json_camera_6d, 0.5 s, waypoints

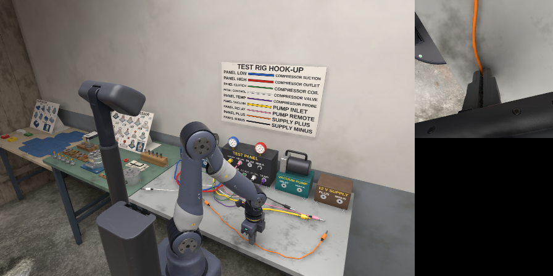R 183 420 1026, 3 91 41, 61 -35 72, 3. Base. Camera 1643, -3 -91 -41
{"arm": {"position": [0.183, 0.420, 1.026], "rotation": [-0.796, -0.225, 0.563, 0.605, -0.345, 0.717], "gripper": 0.003}, "base": [0.000, 0.000, 0.000]}

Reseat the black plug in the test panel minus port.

{"arm": {"position": [0.183, 0.420, 1.026], "rotation": [-0.795, -0.226, 0.563, 0.606, -0.345, 0.717], "gripper": 0.000}, "base": [0.000, 0.000, 0.000]}
